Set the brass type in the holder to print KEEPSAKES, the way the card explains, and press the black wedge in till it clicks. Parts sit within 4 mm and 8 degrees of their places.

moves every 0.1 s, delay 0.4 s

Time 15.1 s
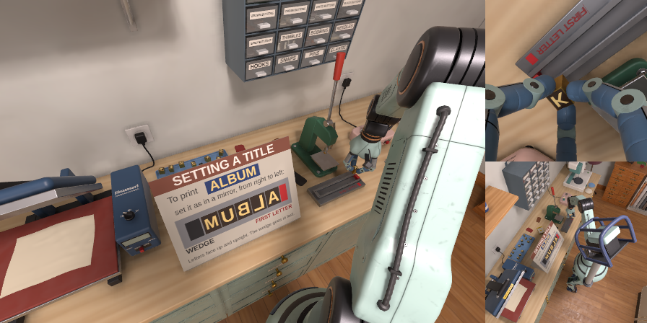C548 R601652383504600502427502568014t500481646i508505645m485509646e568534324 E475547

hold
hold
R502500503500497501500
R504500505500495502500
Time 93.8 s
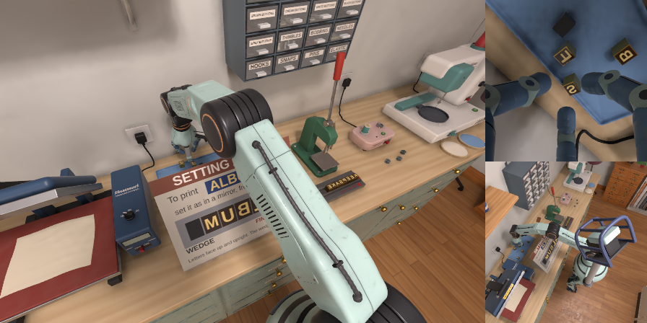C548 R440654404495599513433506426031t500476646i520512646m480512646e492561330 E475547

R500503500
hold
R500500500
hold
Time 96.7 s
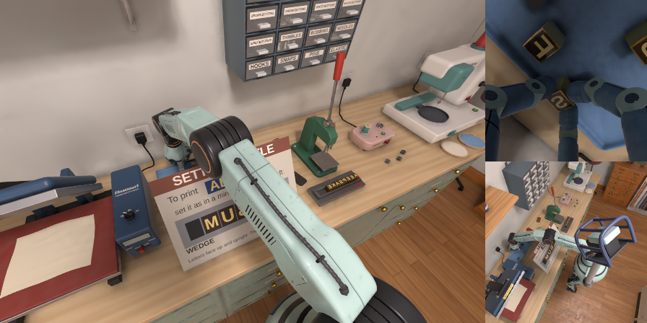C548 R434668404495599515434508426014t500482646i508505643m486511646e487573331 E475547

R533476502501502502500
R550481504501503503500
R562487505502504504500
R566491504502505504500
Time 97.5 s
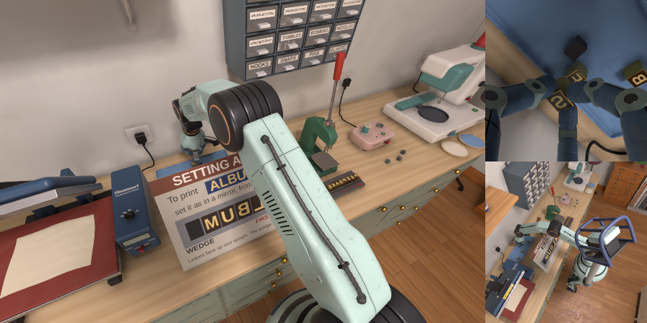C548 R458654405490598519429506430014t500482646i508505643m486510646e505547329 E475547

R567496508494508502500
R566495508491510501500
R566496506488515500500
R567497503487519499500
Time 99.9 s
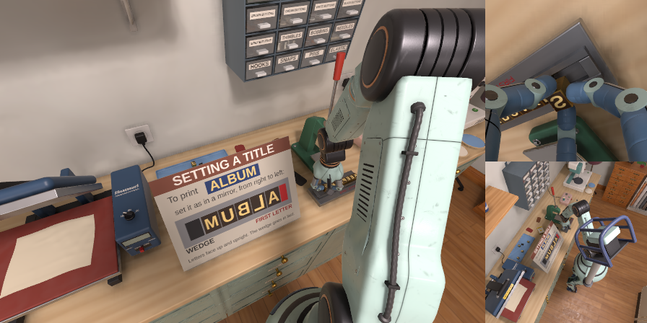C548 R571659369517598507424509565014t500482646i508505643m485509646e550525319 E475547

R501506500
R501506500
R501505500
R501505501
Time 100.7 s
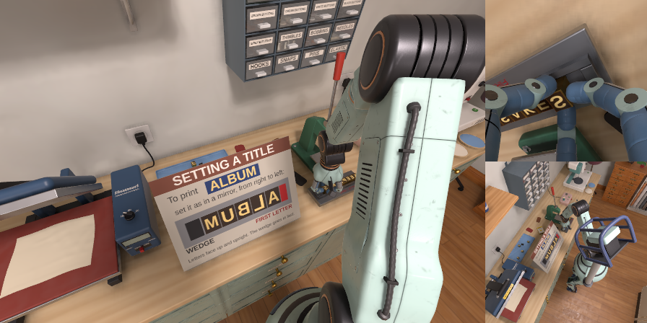C548 R572663369516599506419510558014t500482646i508505643m485509646e551527321 E475547

R500500500
Ri499500499m508489495
Rt500507497m507492496
R500500500t500502499m502497499
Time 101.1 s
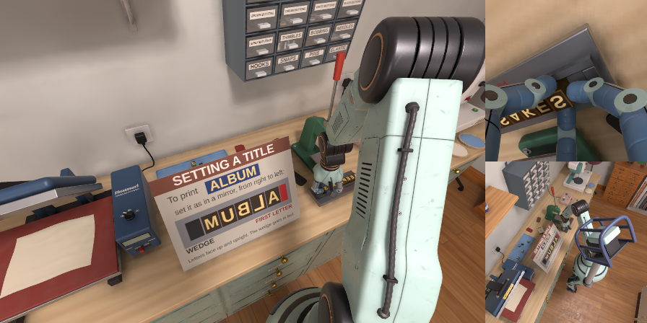C548 R572664369516599506419510558014t500482646i508505643m484510646e551527322 E475547

R500501500t500499500i501500500m499501500
Rt500497500i503501501m497501500
Rt500495500i505503501m495503500
hold
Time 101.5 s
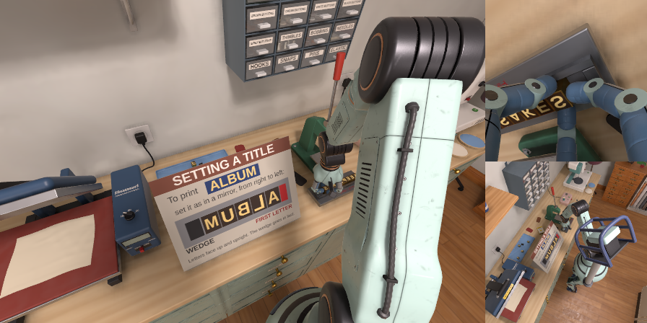C548 R572664369516599506419510558014t500482646i507505643m484510647e551527322 E475547

Rt500499500
R500499500i506503501m499500500
R500493500i507503502
R499485501t500499500i506503502
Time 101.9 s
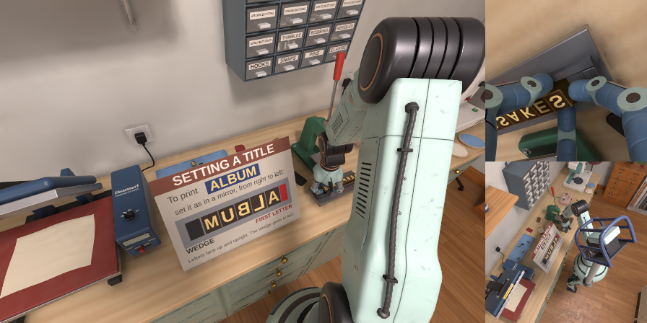C548 R572664369516599506419510558024t500476647i511507644m481512647e551527322 E475547

R495476507498502502500t500499500i504503502
R488469516496505505500i503502501
R479463528493507509500
R471460536491509511500
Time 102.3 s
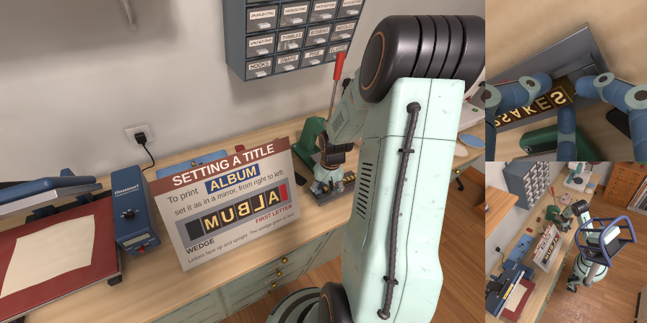C548 R572661369516599506419510558029t500477647i518510645m479512647e551526320 E475547

R465460540490510512500
R462462540489510513500
R458467538491509512500
R452472536493508511500
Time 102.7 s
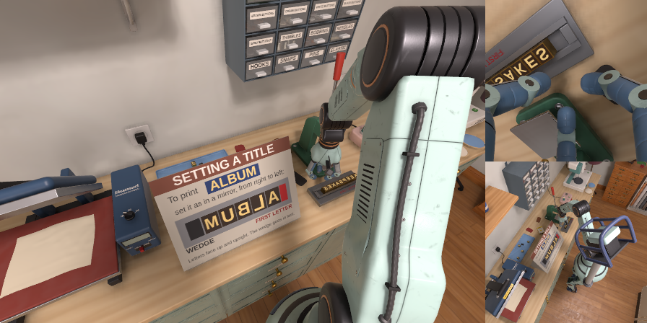C548 R565647378507600497424507564031t500476647i520512646m479512647e549524318 E475547

R446481529498507509500
R440490523503507507500
R435500515509506504500
R434509507513504502500
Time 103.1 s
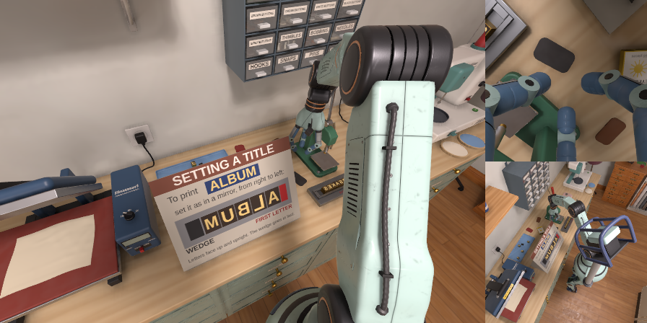C548 R547631394489598484433505574032t500476647i521512646m479512647e547530325 E475547

R434516500515502500500
R435521496515500498500
R436524495513495496500
R437526495510490495500
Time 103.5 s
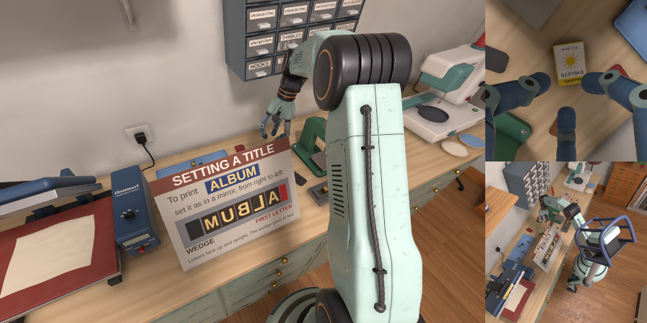C548 R521628403480598491439495579032t500476647i521512646m479512647e538534329 E475547

R437528498505486494500
R439528501501483492500
R441530503497481491500
R445531505495482492500
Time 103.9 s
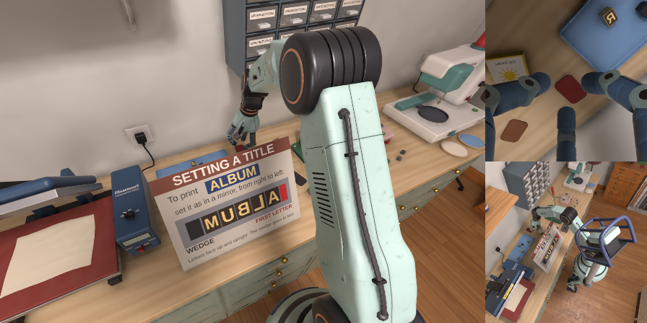C548 R489639402485598511433482572032t500476647i521512646m479512647e521532324 E475547

R456531505495486494500
R468528504496490496500
R482521502498495498500
R493514501500498499500
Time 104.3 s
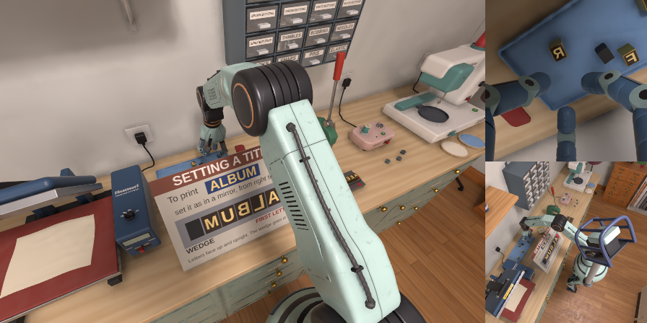C548 R467650403495600506417492555032t500476647i521512646m479512647e509544329 E475547

R498507500500499500500
hold
hold
hold
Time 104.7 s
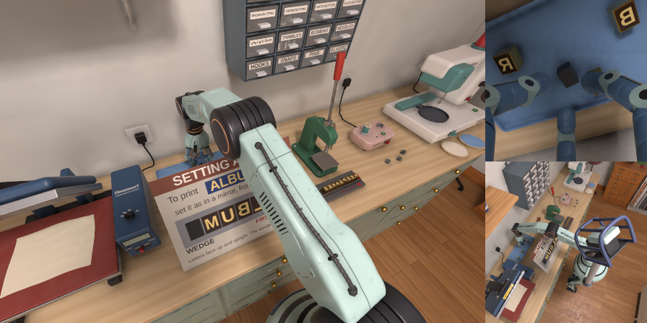C548 R455661404500600500410500544032t500476647i521512646m479512647e497565335 E475547

R499506499
R497512498
R497515498
R499513500t500505500i496498500m505497500
R500509500
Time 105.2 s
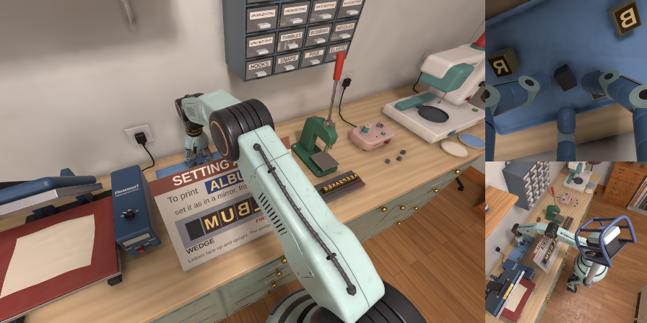C548 R455662404500600500410500543032t500476647i521512646m479512647e497565335 E475547

R500505500t500505500i496498500m505497500
R500503500i496498500
Rt500500499i496498500m500499499
Ri496498500m500499499
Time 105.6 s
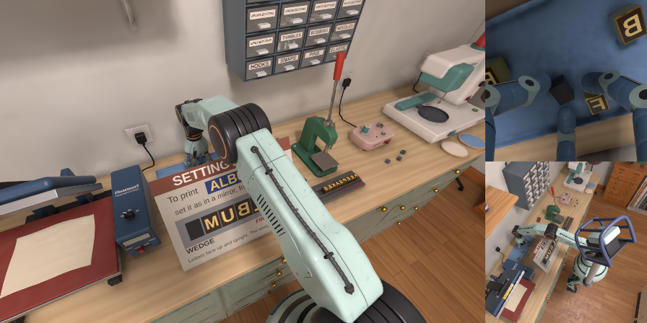C548 R454667403500600500410500543030t500477647i520512646m480512647e496568336 E475547

Ri496497500
Ri496497500
Rt500499501i496497500
Rt500501500i499499499m502498499
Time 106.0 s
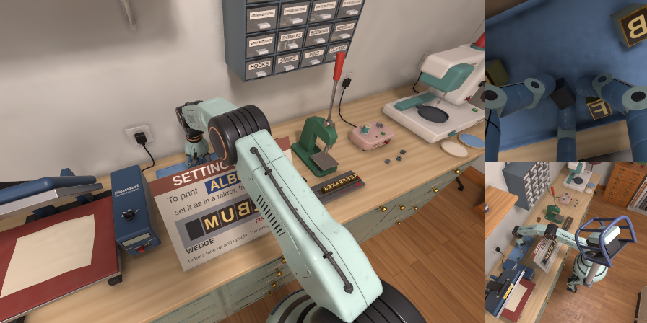C548 R454669403500600500410500543022t500480647i514509646m483510647e496569336 E475547

Rt500504498i496498497m506496497
Rt500508496i492496494m510494495
Rt500508497i491495495m510494495
R500498500t500506498i494497497m508494497
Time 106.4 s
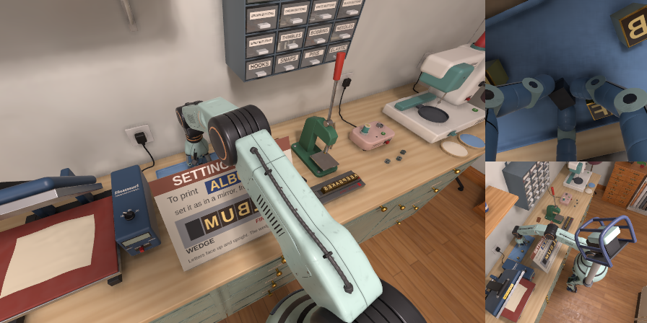C548 R454669403500600500410500543019t500479646i511506647m483510647e496569336 E475547

R500492500t500504499i497498499m506495498
R501485500
R505478499500502501500t500505498m506495497
R513471498502504502500i496498498
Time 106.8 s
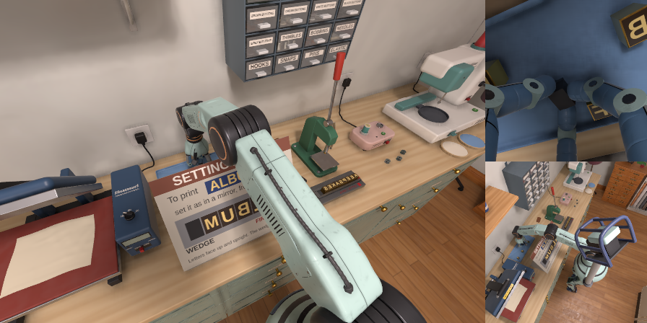C548 R454669403500600500410500543015t500481646i508505644m485510646e496569336 E475547

R529467497504509505500
R545465496505514507500
R556466495505518508500
R561469496503519509500t500507497i494497497m507494496
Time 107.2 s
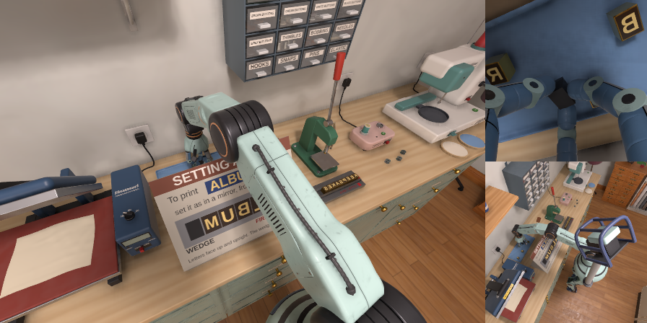C548 R455661403499600501411499545016t500480646i509505645m485510646e499561334 E475547

R562472499500518508500i493496496m508493495
R563473501496516507500t500505498i496498498m505495497
R562474504491512505500t500506497i495498497m506494496
R564474506488507504500t500507497i494497497m507494496
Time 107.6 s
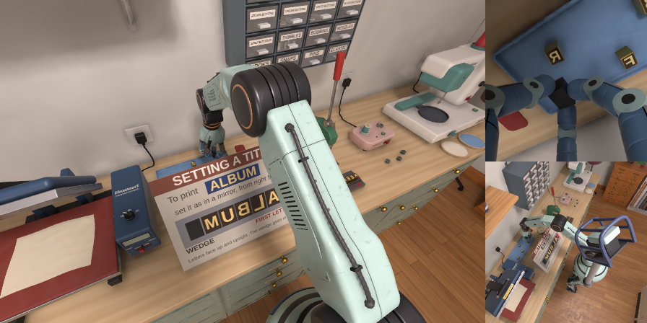C548 R472648402491599509421487560016t500480646i509505645m485510646e510542328 E475547

R563477505486502502500t500508497i494496496m509493495
R564481502485499500500
R566488494487497498500
R565496486491495497500
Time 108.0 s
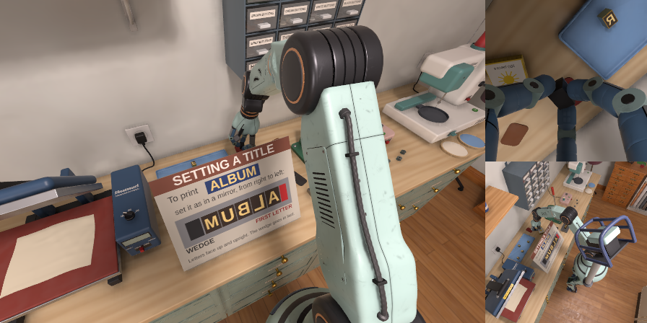C548 R499636402482598507440483578015t500481646i509505645m485509646e527531324 E475547

R562506477496493496500
R557516469501492494500
R548526463505491492500
R542533459508490491500
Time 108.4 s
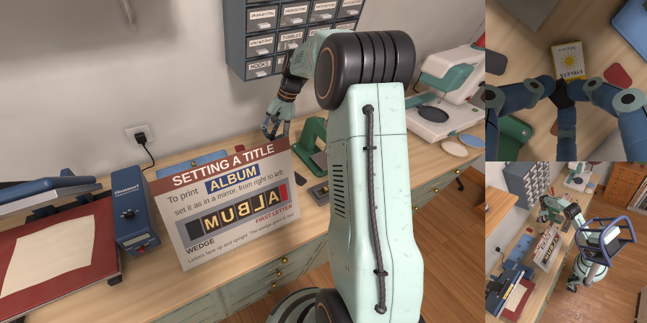C548 R531627401481597487440499580015t500481646i509504645m485509646e543533328 E475547

R536537457509489491500
R531538457509489491500
R523535466507491492500
R515531475505493494500
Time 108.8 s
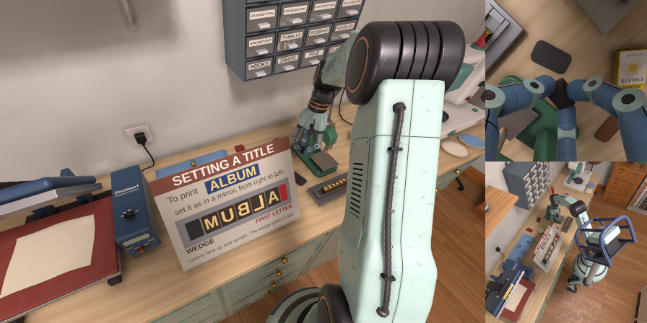C548 R554636387490599489431501572015t500481646i509504645m485509646e549526320 E475547

R508524486503496496500t500508496i495497497m508492495
R504516494502498498500
R501508498t500507497i497498498m506493496
Rt500505498i498499499m504494497
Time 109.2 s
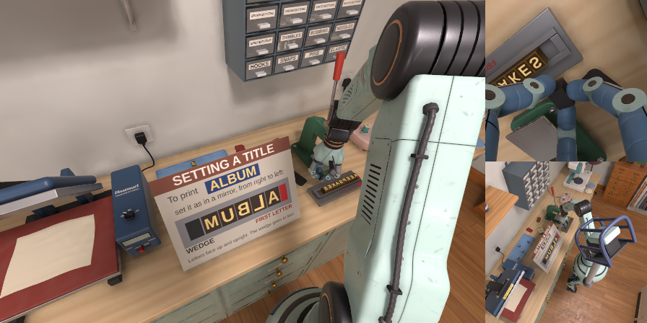C548 R567651371501600501422501562015t500481646i509504645m485509646e552522316 E475547

hold
R500500500i498498499
R500501500m505494497
R499505499500500499500
